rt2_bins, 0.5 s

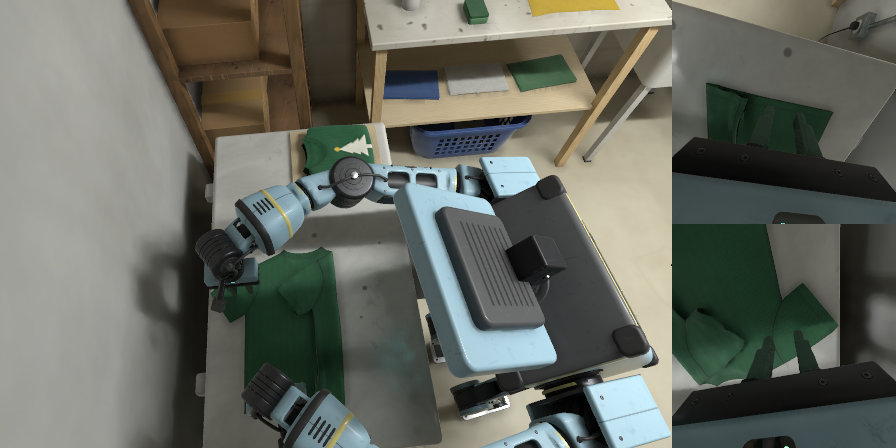R 687 -192 915, -1 0 -100, 99 -11 -1, 28. L 631 86 915, 0 0 -100, 99 -12 0, 28. Base. Camera 524 234 1940, -8 -47 -88, -98 21 -3

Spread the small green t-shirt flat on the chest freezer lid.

0 90 127 128 128 128 128 190 106 115 127 128 128 128 189 128 128 128
